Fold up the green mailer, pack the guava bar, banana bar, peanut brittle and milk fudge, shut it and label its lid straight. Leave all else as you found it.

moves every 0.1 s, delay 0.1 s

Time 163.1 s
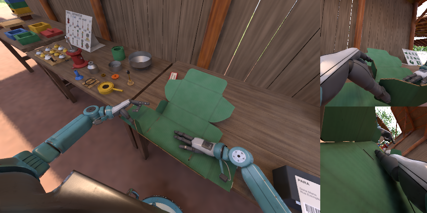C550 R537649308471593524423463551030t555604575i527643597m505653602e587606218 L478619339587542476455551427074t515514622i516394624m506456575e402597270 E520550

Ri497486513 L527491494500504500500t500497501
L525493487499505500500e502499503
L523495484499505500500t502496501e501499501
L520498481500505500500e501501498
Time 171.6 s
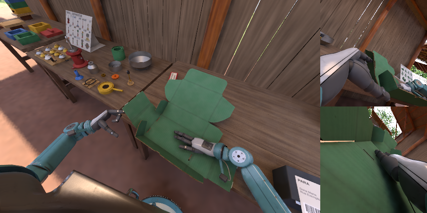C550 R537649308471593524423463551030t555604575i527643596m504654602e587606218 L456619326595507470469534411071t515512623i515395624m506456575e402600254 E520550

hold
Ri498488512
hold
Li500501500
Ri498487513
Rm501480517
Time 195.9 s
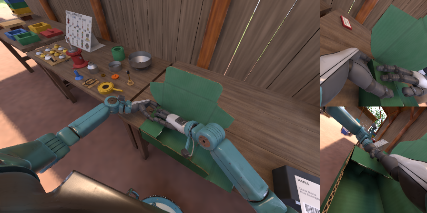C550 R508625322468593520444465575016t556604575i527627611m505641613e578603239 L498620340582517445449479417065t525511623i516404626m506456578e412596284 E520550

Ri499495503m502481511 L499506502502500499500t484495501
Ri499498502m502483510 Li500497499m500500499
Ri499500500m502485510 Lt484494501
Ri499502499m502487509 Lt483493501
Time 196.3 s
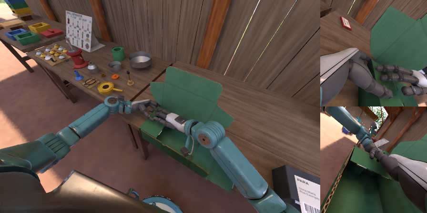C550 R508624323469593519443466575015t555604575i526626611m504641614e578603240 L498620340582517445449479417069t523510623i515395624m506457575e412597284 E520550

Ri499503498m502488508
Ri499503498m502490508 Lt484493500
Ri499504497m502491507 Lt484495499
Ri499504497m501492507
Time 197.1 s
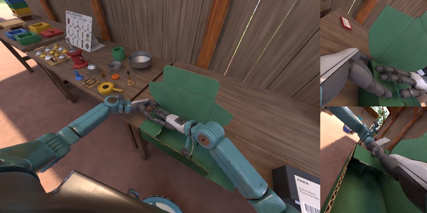C550 R508626322471594517443468576025t555604575i526638603m505650606e578603240 L498620341582516445448479417069t521511623i515397624m506456575e412596285 E520550

Ri501505495m500493507 Lt489494501
Ri501502498 Lt484494500
R499508500496499497500m499492508 Lt488495500
Lt487495500
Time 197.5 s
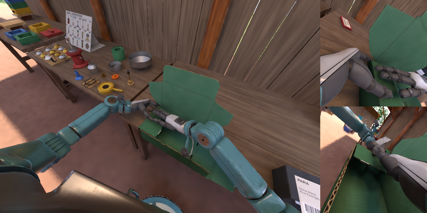C550 R508627322471594516442469576029t555604575i526644597m506652604e578603240 L498620340582517445448479417069t523510623i515396624m506456575e412596285 E520550

Rm499492507 Lt487495500
hold
Rm498493507 Lt486496500
Rm498494506
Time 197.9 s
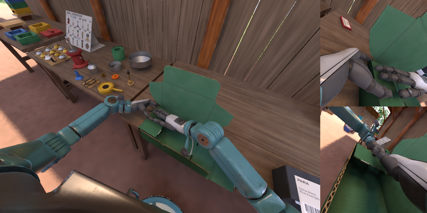C550 R508627322471594517442469576029t555604575i527644597m506652604e578603240 L498620340582517444448479417069t523510623i515396624m506456575e412596285 E520550

hold
Lt485496500
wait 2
Rm498494507
hold
Lt485495500
Rm498493507 Lt484495500
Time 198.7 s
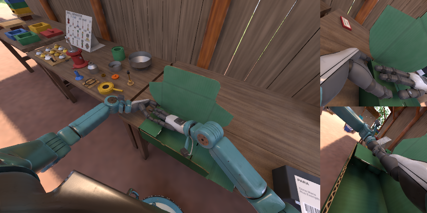C550 R508627322472595516442470575030t555604575i527644597m504654602e578603240 L498620341582517445448479417069t523511623i515396624m506456575e412596285 E520550

hold
Rm498494506
R500506500m498493507
hold
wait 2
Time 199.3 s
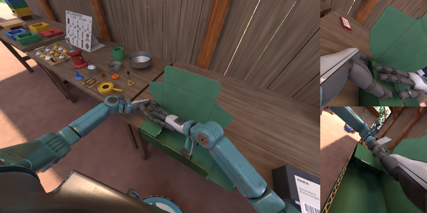C550 R508627322472595516442470575030t555604575i527644597m504653602e578603240 L498620341582516445448479417069t522511623i515396624m506456575e412596285 E520550

Lt484495500
hold
Rm499494507
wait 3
Rm499494506
hold
hold
Rm499493507
hold
Lt484494500
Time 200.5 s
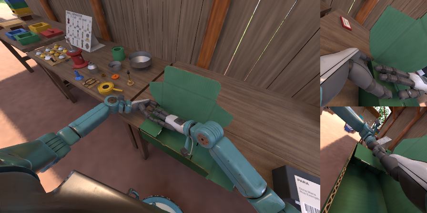C550 R508627322472595516442470576030t555604575i527644597m504654601e578603240 L498620341582516445448479417069t522511623i515396624m506456575e412596285 E520550

hold
hold
hold
Rm499493508
hold
hold
hold
Rm500493507
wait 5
Rm499493508
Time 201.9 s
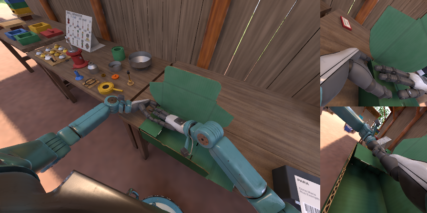C550 R508627322472595516442470576030t555604575i527644597m505654602e578603240 L498620341582516445448479417069t522510623i515396624m506456575e412596285 E520550

hold
hold
Rm499493507
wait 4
Rm499493508
hold
Rm499492508
Rm499493507
Rm499493507
Rm499493508
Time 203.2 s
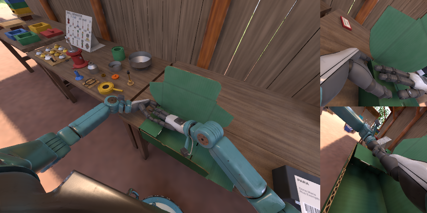C550 R508627322472595516442470576030t555604575i527644597m504653602e578603240 L498620340582517445448479417069t522510623i515396624m506456575e412596285 E520550

hold
Rm499492508
Rm499493507
Rm499493507
Rm499492508
Rm499492508
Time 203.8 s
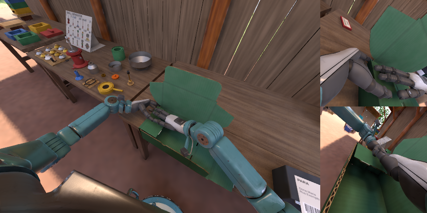C550 R508627322472595516442470576030t555604575i527644597m504654602e578603240 L498620340582517445448479417069t522510623i515396624m506456575e412596285 E520550

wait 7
Lt485495500
hold
Rm499492508
hold
hold
Rm499492509 Lt485494500
hold
hold
Rm500492508
hold
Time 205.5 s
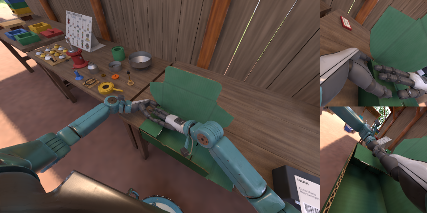C550 R508627322472595516442470576030t555604575i527644597m504653602e578603240 L498620340582517445448479417069t522510623i515396624m506456575e412596285 E520550

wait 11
Lt484495500
hold
hold
Lt484495500
hold
hold
hold
Rm499493508
Lt485494500
hold
Rm499493507 Lt485496499
Rm499494507 Lt485494500
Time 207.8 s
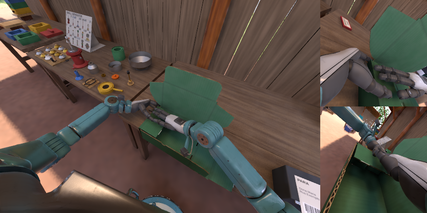C550 R508627322472595516442470576030t555604575i527644597m504654602e578603240 L498620340582517445448479417069t522510623i515396624m506456575e412596285 E520550

Rm499493507 Lt486495500
Rm499493507 Lt482495500
Lt487496500
Rm499492508
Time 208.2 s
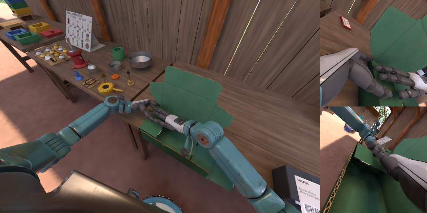C550 R508627322472595516442470576030t555604575i527644597m504654601e578603240 L498620340582516445448479417069t522511623i515396624m506456575e412596285 E520550

Lt484495499
Rm499492509 Lt487495500
hold
R501502498 Lt487496500
R505495495496499498500 Lt486496500
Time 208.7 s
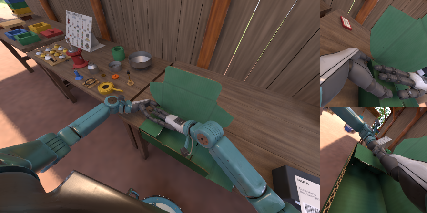C550 R508627322472595516442470576030t555604575i527644597m504654601e578603240 L498620340582517445448479417069t523510622i515396624m506456575e412596285 E520550

R510492490496498498500m500493507
R515495485496497499500m500493506 Lt485496500
R518498482497497500500m500494505
R520500481497497500500m500497503
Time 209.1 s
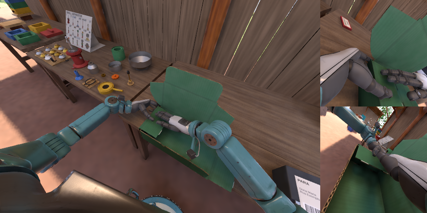C550 R512624316473595511439474575027t555604575i527644597m504647608e582602239 L498620340582517445448479417069t523510622i515396624m506456575e412596284 E520550

R520501481497497500500m501497502 Lt485496500
R519501481498497500500m501501498
R519500481498497500500m501504496 Lt484496500
R519500481497496500500m500506494
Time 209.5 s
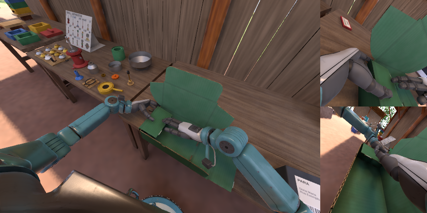C550 R521624308472596508436475573026t555604575i527644597m505646609e591601232 L498620340582517445448479417069t523510622i515396624m506456575e412596284 E520550

R515500485m500506495
R508500493m500504496
Lt484495500
R500501501
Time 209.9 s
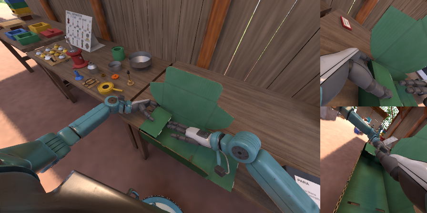C550 R526624303472596505434477571029t555604575i527644597m505653603e597598227 L498620340582517445448479417069t523510623i515396624m506456575e412596284 E520550

Lt483496500
hold
hold
Lt483495500
hold
hold
Lt484494500
hold
Lt484494500
Lt484494500
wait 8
Lt485494500
hold
hold
hold
hold
hold
hold
Lt484495500
hold
hold
Lt484495500
hold
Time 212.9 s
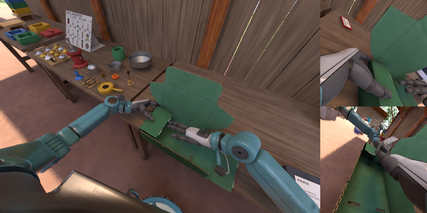C550 R526624303472596505434477571030t555604575i527644597m505653602e597598227 L498620340582517445448479417069t522510623i515396624m506456575e412596284 E520550

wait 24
Lt483494500
hold
hold
R499506492495500506500
R497511484491501512500
R493516483489501514500
R488519488489501513500
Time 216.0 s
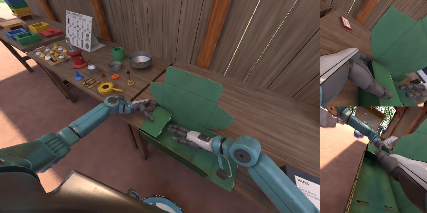C550 R525626299464593499436476573030t555604575i527644597m505653602e598599224 L498620340582517445448479417069t522510623i515396624m506456575e412596284 E520550

R483521496491501509500
R479521504494501505500 Lt484494500
R476518511
R475515515499500500500 Lt484496499
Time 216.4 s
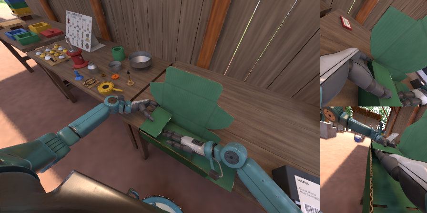C550 R517635296451586487441478577030t555604575i527644597m505653602e593602223 L498620340582517445448479417069t522510623i515396624m506456575e412596284 E520550

R476514517 Lt484494500
R476513516 Lt482494500
R480509513 Lt486496500
R485504510 L499506500
